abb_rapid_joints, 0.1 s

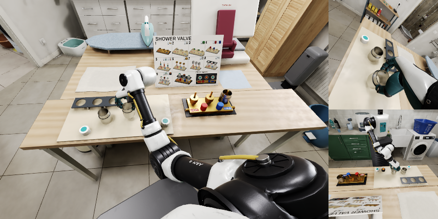R joints 33 -8 95 17 -97 -37, 558 -106 93, 0 0 -100, 70 72 0, 44, tips 15 17 124, 24 76 125, 5 76 125, -10 41 57, -21 40 52. Torso joints 335. Base. Camera 82 -40 630, 54 -32 -78, -48 -88 2
MoveAbsJ [33.3,-8.1,94.9,17.5,-97.2,-36.7], vmax, fine, tool0;
g_MoveTo 44.4;
Set_thumb [15.1,16.8,124.4];
Set_index [23.8,76.1,125.0];
Set_middle [5.4,76.4,125.1];
Set_ring [-10.2,41.1,57.1];
Set_little [-21.4,39.9,52.3];
Set_torso [335.2];
Set_base [0.0,0.0,0.0];

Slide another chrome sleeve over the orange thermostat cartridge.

MoveAbsJ [37.6,-6.9,99.2,19.3,-105.2,-33.2], vmax, fine, tool0;
g_MoveTo 29.8;
Set_thumb [17.0,43.1,118.3];
Set_index [22.4,63.3,122.4];
Set_middle [6.4,63.4,122.1];
Set_ring [-10.4,41.3,56.6];
Set_little [-21.3,40.8,51.4];
